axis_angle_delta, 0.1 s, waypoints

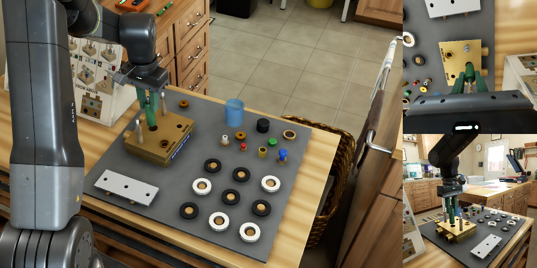R 548 125 969, 0 0 -100, 0 100 0, 24. Base. Camera -120 -365 1677, 63 32 -71, 44 -90 -1

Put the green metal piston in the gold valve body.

position: 0.0 -0.1 -0.2; rotation: -0.86 0.21 -0.47 0.1; gripper: 1.4
base: 0.0 0.0 0.0
